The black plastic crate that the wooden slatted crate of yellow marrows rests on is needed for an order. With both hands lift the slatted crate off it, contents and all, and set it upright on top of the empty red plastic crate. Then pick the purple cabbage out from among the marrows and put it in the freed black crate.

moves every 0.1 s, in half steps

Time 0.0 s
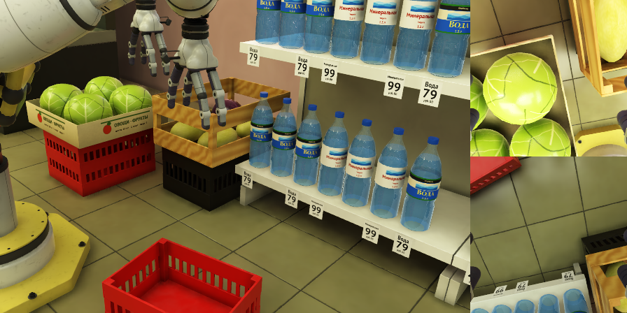C523 R470615611500600500444500583202t529383735i529616735m471616735r471384735e464498498 L407610750500600500556500417201t529617735i529383734m471383734r471617734e294505776

Rt500501500i500499500m500499500r500501500 Lt500499500i500501500m500501500r500499500
R499500504500496500500t500512500i500488500m500488500r500512500 L501500506501500496500t500488500i500512500m500512500r500488500
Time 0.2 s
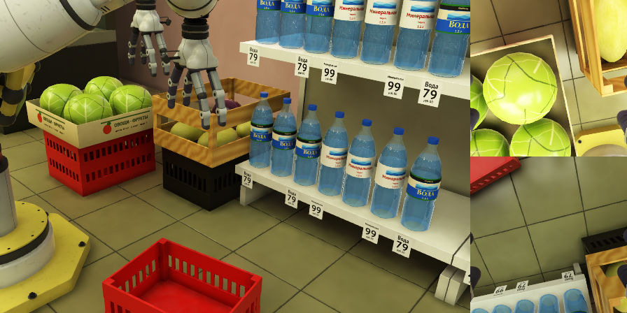C523 R470615611500600500444500583202t529384735i529616735m471616735r471384735e464498498 L407610751500600500556500417201t529616735i529384735m471384735r471616735e294505776

R498500511500492500500 L502500516502502491500i500512500m500512500r500488500
R496500517498488498500t500510500i500489500m500489500r500511500 L501502524503502485500t500489500i500511500m500511500r500489500
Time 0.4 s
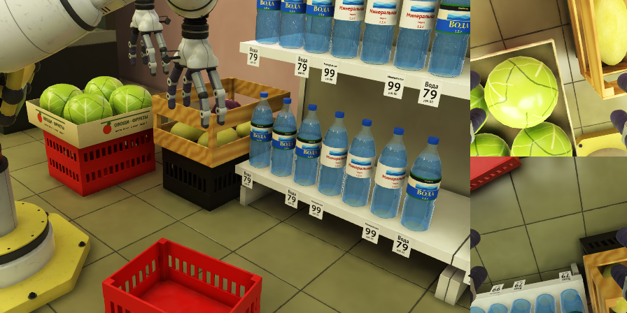C523 R470615612500600500441500581187t529393735i529606735m471606735r471394735e465499499 L407610752503600501556499417188t529607735i529393735m471393735r471607735e291508777

R495502522498486498500t500506499i500490499m500490499r500510499 L502502528502502483500t500494500i500511500m500511500r500489500
R495500524498484498500t500505500i500489500m500489500r500511500 L501502533502502481500t500495500i500511500m500511500r500489500
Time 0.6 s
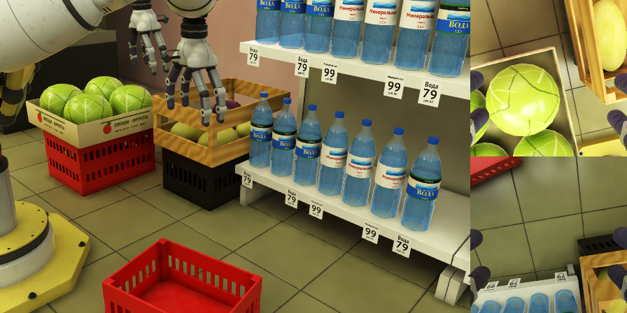C523 R470615615500600499436501577175t529398735i529599735m471599735r471401735e465499502 L408610756511599502555496416175t529602735i529400735m471400735r471600735e286515779

R497500521498486498500t500506500i500489500m500489500r500511500 L503502530502504483500t500495500i500511500m500511500r500489500
R496500517498488498500t500507500i500489500m500489500r500511500 L503504524503502485500t500493500i500511500m500511500r500489500e459570509
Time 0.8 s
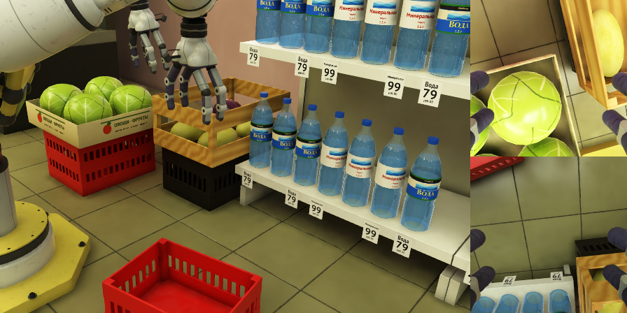C523 R469615617501600498432502574165t529402735i529593735m471593735r471407735e464500504 L409611759517599502553492416166t529598735i529407735m471407735r471593735e280526781

R497502513500490498500t500508500i500489500m500489500r500511500 L504502518504502489500t500492500i500511500m500511500r500489500e470540503
R497502513500490498500t500508500i500489500m500489500r500511500 L502498516504502491500t500492500i500511500m500511500r500489500e472508496
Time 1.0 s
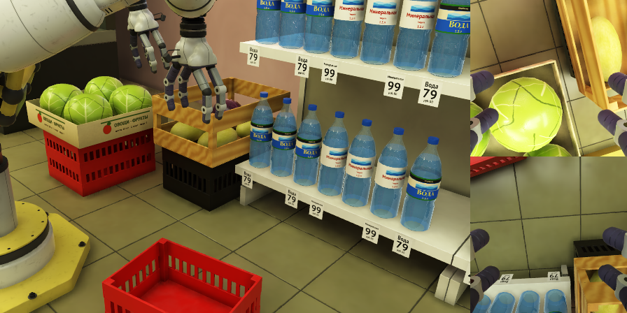C523 R469615618502600498430503571153t529407735i529585735m471585735r471415735e464500506 L409610761521598502552491415153t529593735i529414735m471414735r471586735e277531781

R497500515500490500500t500509500i500489500m500489500r500511500 L500502516504502491500t500492500i500511500m500511500r500489500e472492492
R497500515498490500500t500509500i500489500m500489500r500512500 L500502518504502489500t500492500i500512500m500512500r500488500
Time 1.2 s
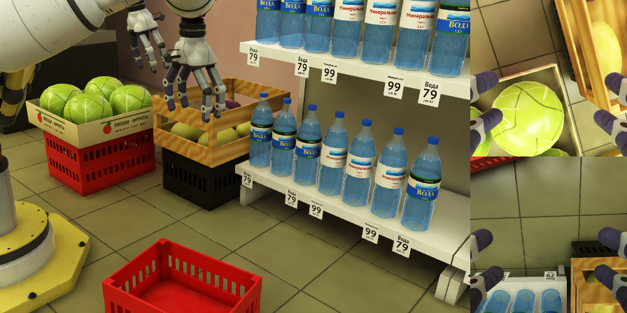C523 R469615620502600498427503568141t529413735i529579735m471579735r471421735e464501508 L410611762524597503551490415142t529588735i529421735m471421735r471579735e274531780

R497500515500492498500t500509500i500489500m500489500r500511500 L502500518503502487500t500491500i500512500m500512500r500488500
R494502520500488498500t500509500i500488500m500488500r500512500 L504500526503504485500t500491500i500512500m500512500r500488500
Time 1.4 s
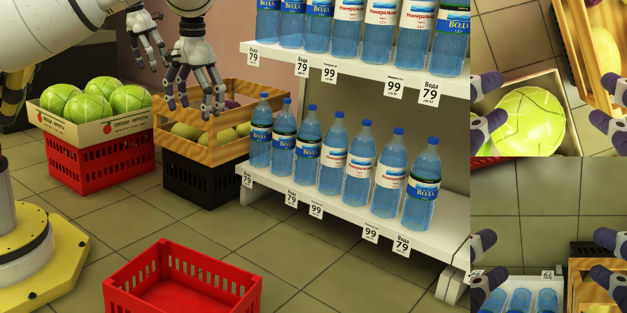C523 R468615622502600497425503566128t529418735i529572735m471572735r471428735e464501509 L410611764528596504550489414129t529582735i529428735m471428735r471572735e270527779

R494504528497478497500t500509500i500488500m500488500r500512500 L507502539503506477500t500490500i500512500m500512500r500488500
R492504539497472497500t500510500i500488500m500488500r500512500 L511504555504510470500t500490500i500512500m500512500r500488500
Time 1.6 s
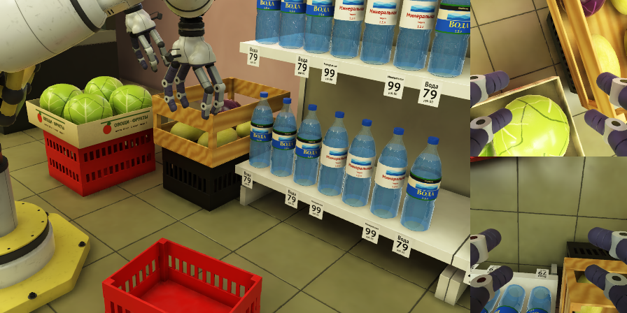C523 R468616624503600497421504561118t529423735i529567735m471567735r471433735e464502512 L411611767533594504547487413119t529578735i529433735m471433735r471567735e266522776

R490502545497468497500t500510500i500488500m500488500r500512500 L520502567505514466500t500490500i500512500m500512500r500488500
R490502547497466497500t500510500i500488500m500488500r500512500 L533502572505518466500t500491500i500512500m500512500r500488500
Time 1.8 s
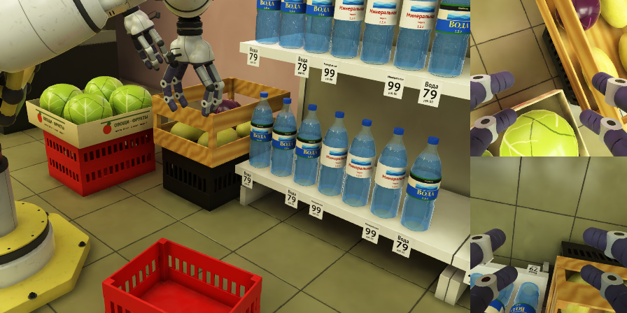C523 R467616629504600496413506549102t529431735i529558735m471558735r471442735e463503517 L414611776546589503539482410102t529570735i529442735m471442735r471558735e260518773

R491504549497466495500t500511500i500488500m500488500r500512500 L557504571503524477500t500489500i500512500m500512500r500488500
R488504548499468494500t500512500i500495500m500495500r500505500 L578502562504528489500t500488500i500505500m500505500r500495500
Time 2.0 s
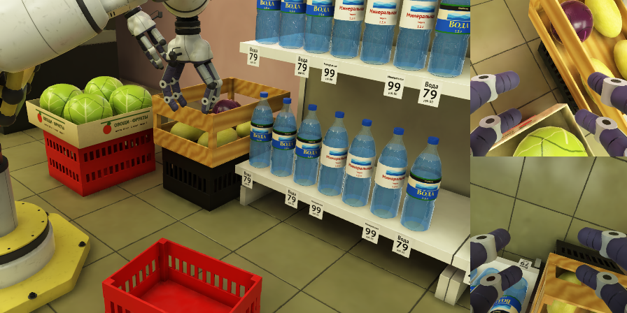C523 R466616633506600496409507540092t529435735i529553735m471553735r471448735e462504522 L419611781552585500532481407092t529565735i529447735m471447735r471553735e259521773

R492504539501474494500t500512500i500495500m500495500r500505500 L580502543504524499500t500488500i500505500m500505500r500495500
R494504526501480496500t500512500r500502500 L565500524505516505500t500488500
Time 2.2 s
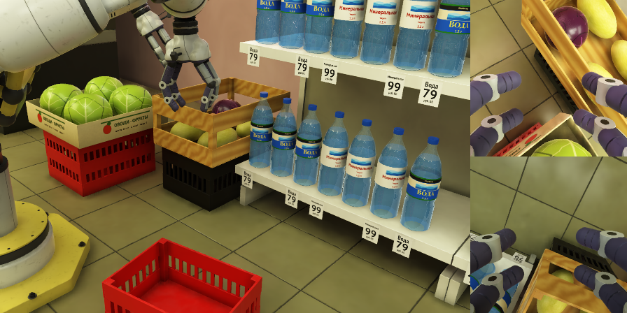C523 R465617638508600496405509529079t529445735i529550735m471550735r471451735e461505527 L429612786551586494520481404079t529556735i529450735m471450735r471549735e266533779

R496500519502484498500t500502499i500494499m500494499r500506499 L552498513506510507500t500498499i500506499m500506499r500494499
R496500519502486498500t500510498i500482496m500482496r500518496 L550500513506510509500t500490497i500518496m500518496r500483496
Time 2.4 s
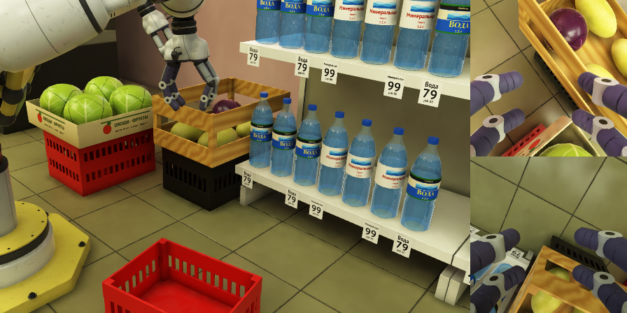C523 R465617640509599496403510523073t529448734i529546734m471546734r471454734e461506528 L433611788549587493517483403073t529553734i529454734m471454734r471546734e273543782

R497502521502486498500t500504499i500495499m500495499r500505499 L550502513506512509500t500496499i500504499m500504499r500496499e593628520
R495500522500484498500t500503501i500504501m500504501r500496501 L552502511507512511500t500488498i500511497m500511497r500489497e601618512
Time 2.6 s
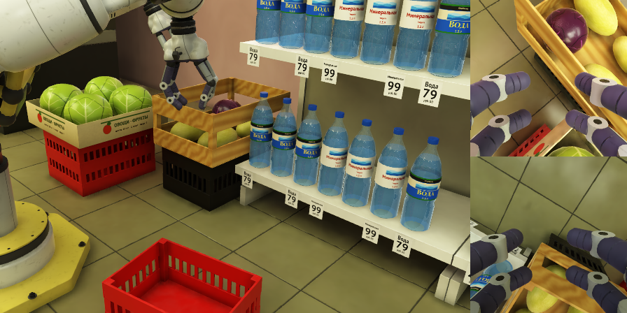C523 R464617643511599497402511518059t529454733i529539733m471539733r471462733e460506530 L438612789546589492512485402060t529547733i529461733m471461733r471539733e282557784

R495500522500484498500 L553500506507510513500t500501501i500490502m500490502r500510502
R495502524502484498500t500499501i500507501m500507501r500493501 L554502504507510515500i500491502m500491502
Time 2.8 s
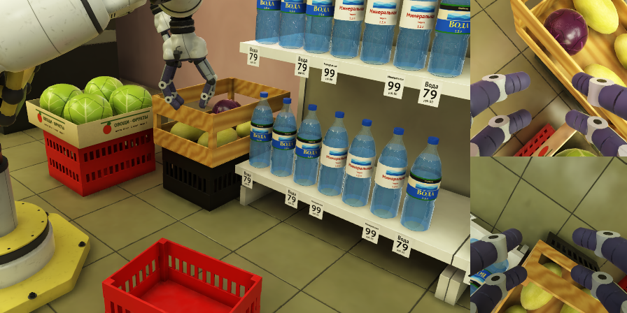C523 R464617644511599496402511513067t529452735i529545734m471545734r471455734e460507532 L442611790543590491509486401055t529543733i529463732m471463732r471538732e293567785

R495502524502484498500 L556502504507512515500
R494502528502478498500 L564500504510516516500t500501501
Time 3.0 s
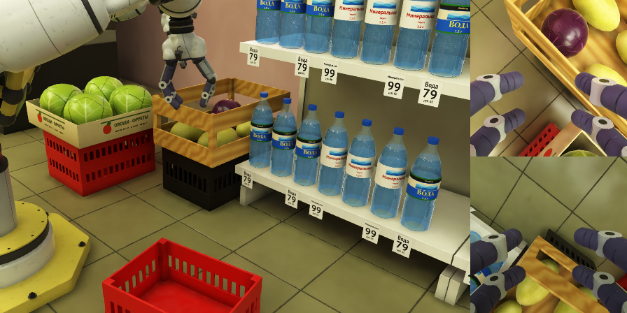C523 R463617647512599497401512505070t529452735i529548734m471548734r471452734e459507534 L449612790537593491504488401069t529548734i529453735m471453735r471547734e305574784

R491502533501474496500 L575500503512518518500t500500501
R492502539501472496500 L584502501515522521500
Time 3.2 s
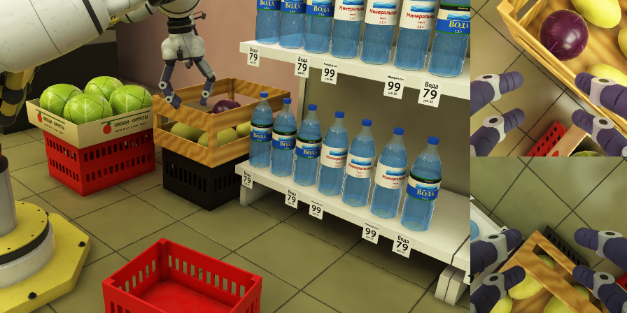C523 R462617650513599498401513498070t529452735i529548734m471548734r471452734e458508537 L454612791532594491498491400069t529548734i529453735m471453735r471547734e320578783

R491500543501470496500 L593502501517524523500
R490500547503466495500 L600500500519526522500
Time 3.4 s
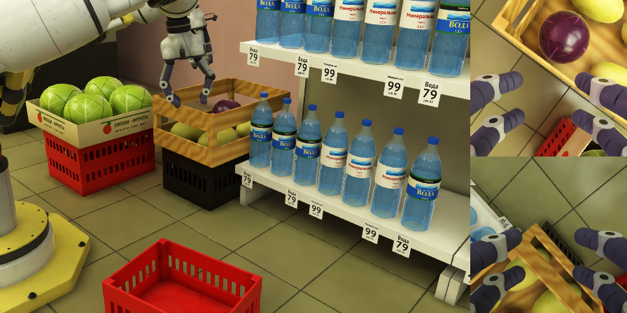C523 R461617656515599499402514484070t529452735i529548734m471548734r471452734e457509540 L466612791522597492487495401069t529548735i529452735m471452735r471548734e337579779

R488500548503464493500 L602502499523526521500
R490500547505464493500 L600500498525526521500
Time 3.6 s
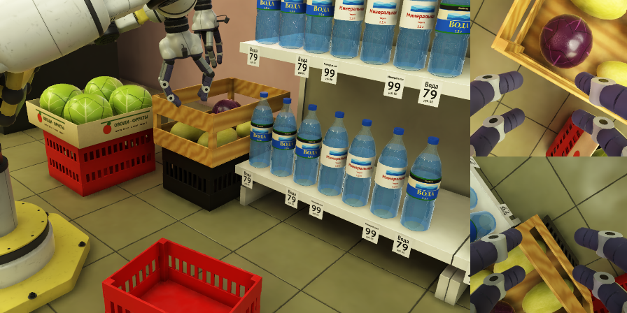C523 R461617660516599501405516474070t529452735i529548734m471548734r471452734e456511543 L473612792515599495479498402069t529548735i529452735m471452735r471548734e354576774

R488500548505464495500 L600500496527528518500
R492500547505466495500 L600502496528528514500
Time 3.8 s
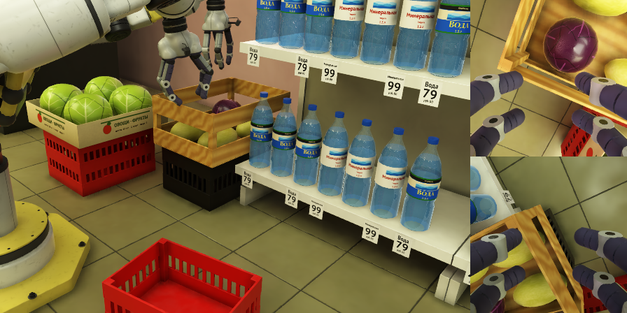C523 R459617666518598505411518459070t529452735i529548734m471548734r471452734e455512546 L485612792506600502466504406069t529548735i529452735m471452735r471548734e369570767

R490500547505466495500 L598506496529530512500
R490502547505466495500 L595508495529530510500
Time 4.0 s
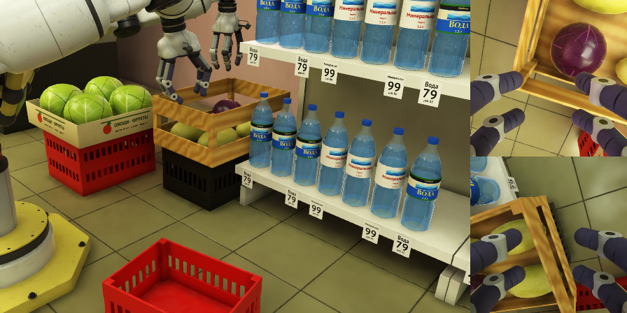C523 R458617671518598507417519448070t529452735i529548734m471548734r471452734e454513549 L495613792502600509455509411069t529548735i529452735m471452735r471548734e381565759

R490504547507464494500e495506513 L595508495528530508500
R490506545507466494500 L593512495528530508500
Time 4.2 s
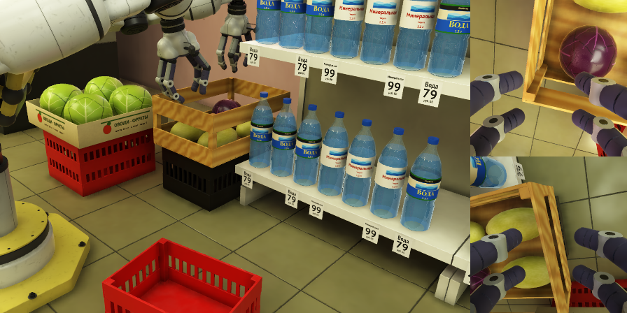C523 R458617675518598510422521441070t529452735i529548734m471548734r471452734e453515551 L502614792500599515448513415069t529548735i529452735m471452735r471548734e392560751

R492508539505470495500 L587518494528528506500
R495510532505476497500 L572522494523524503500
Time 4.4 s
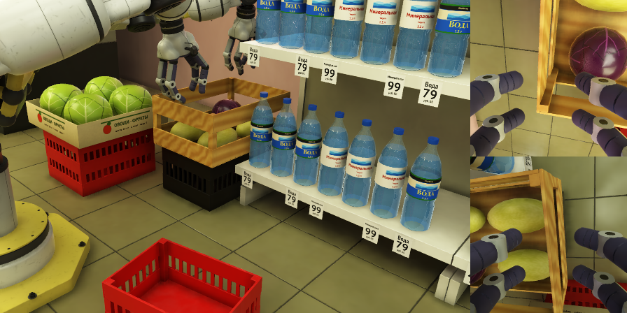C523 R456618680519597513431523431070t529452735i529548734m471548734r471452734e453516553 L513616792498597524437518424069t529548735i529452735m471452735r471548734e401556741

R496514526505482497500 L552526496518516500500
R497516515504488499500 L533526499514510497500
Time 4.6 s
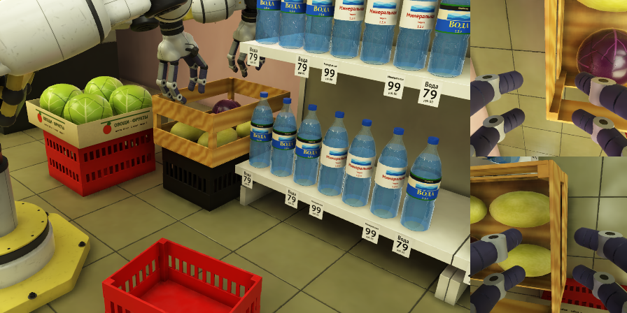C523 R456620683519597516436524427070t529452735i529548734m471548734r471452734e452517554 L517618792498596529433521428069t529548735i529452735m471452735r471548734e406555734

R497510507504494499500 L516518500
L505508503503502497500
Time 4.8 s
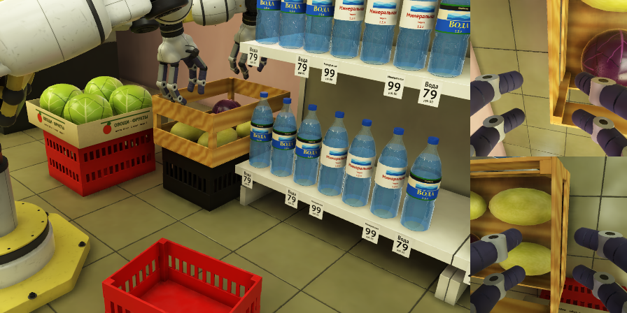C523 R456621683518597517437525426070t529452735i529548734m471548734r471452734e453519554 L518619792499595531433523430069t529548735i529452735m471452735r471548734e406556734

hold
L500504500
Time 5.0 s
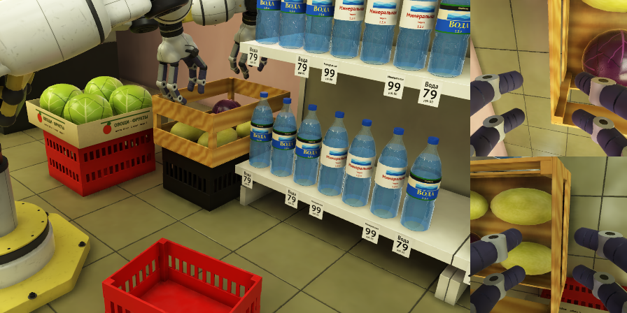C523 R456620683519597517437525426070t529452735i529548734m471548734r471452734e453518553 L518619792500595532432523430069t529548735i529452735m471452735r471548734e406557735

hold
R500502500t500505500i500495500m500495500r500505500 Lt500495500i500505500m500505500r500496500
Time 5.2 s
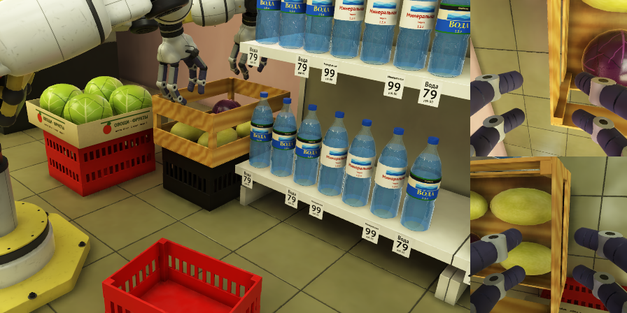C523 R456621683518597517437525427070t529452735i529548734m471548734r471452734e453518553 L518620792500595532432523430069t529548735i529452735m471452735r471548734e406557735

R504510499t500512500i500488500m500488500r500512500 L505508497t500488500i500512500m500512500r500489500
R510524498t500512500i500488500m500488500r500512500 L511524493t500488500i500512500m500512500r500489500
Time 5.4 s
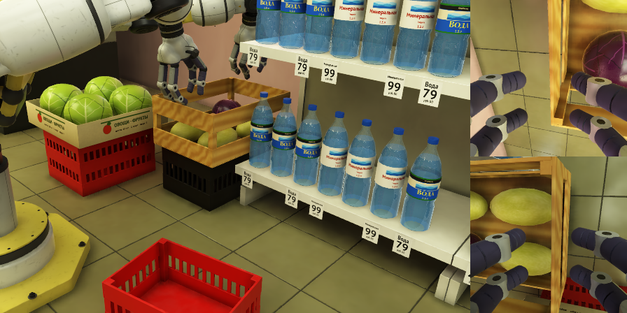C523 R456622683519597517437525427055t529460735i529541735m471541735r471459735e453519553 L519620792500595531433523430054t529540735i529459735m471459735r471541734e406557735

R513542495t500512500i500488500m500488500r500512500 L515544493498500500500t500487500i500512500m500512500r500489500
R513556495t500511500i500488500m500488500r500512500 L515558493t500489500i500512500m500512500r500489500
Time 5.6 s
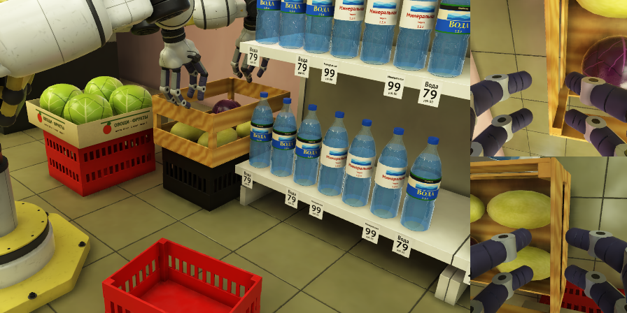C523 R458627683518597517437525426042t529467735i529534734m471534735r471466735e454521553 L520626791500595530433522430041t529532735i529466735m471466735r471535734e408558732

R507568496500502500500t500506498i500492498m500492498r500509498 L511568495t500495500i500505500m500505500r500490500
R504578499t500503500i500497500m500497500r500503500 L505580497t500496500i500505500m500505500r500496500
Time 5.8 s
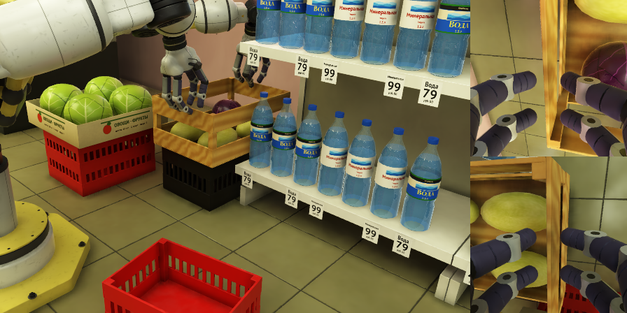C523 R459634682518597517436525427031t529472734i529528734m471528734r471472734e455525554 L522633790500595530433522430032t529528735i529471735m471471735r471529734e409560730

R500576500t500506499i500492498m500492498r500508498 L500582502
R500562500t500516495i500479493m500479493r500520493 L500568502t500494498i500508497m500508497r500495498
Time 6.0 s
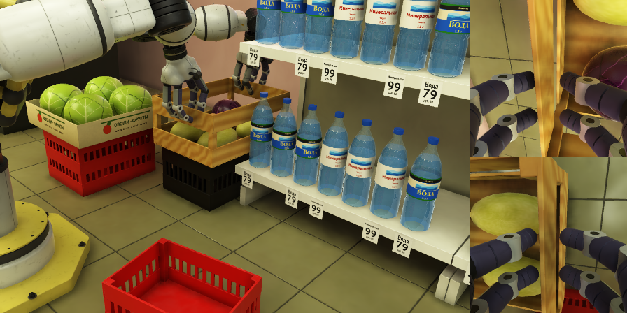C523 R459642682518597516436524427025t529475734i529525733m471525733r471475733e455529555 L521642790499595531433522430029t529527735i529472735m471472735r471529734e409565730

R500544500t500503499i500496499m500496499r500505499 L502546500t500499500i500501500m500501500r500498500
R500532500t500495502i500505503m500505503r500495503 L502532500t500501500
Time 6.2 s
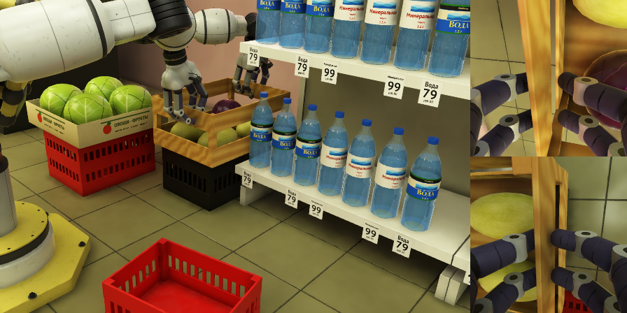C523 R459646683519597517436525427011t529480732i529517731m471517731r471481731e455532556 L522646790500595531433523430024t529525734i529475734m471475734r471526734e409567729

R497520497t500490504i500512505m500513505r500489505 L500520500
R498508498t500495502m500507503r500493503
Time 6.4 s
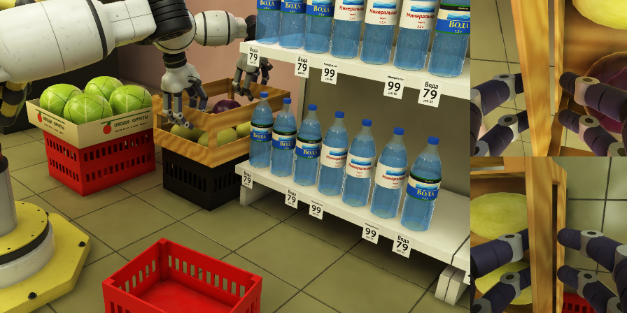C523 R458648682519597517436525427027t529473735i529525734m471526734r471474735e456533556 L522648790500595531433523430028t529527734i529473735m471473735r471527734e409568729

Rt500499500r500498500
hold
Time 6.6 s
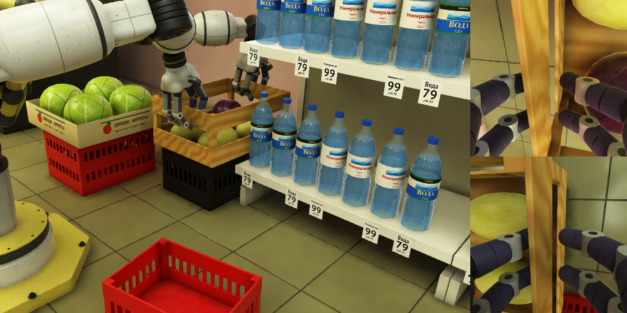C523 R458648682519597517436525427028t529473735i529526734m471527735r471473735e456533556 L522647790500595531433523430028t529527734i529473735m471473735r471527734e409568729

Rt500505500i500495500m500495500r500506500 Lt500495500i500505500m500505500r500496500
Rm500494500r500505500
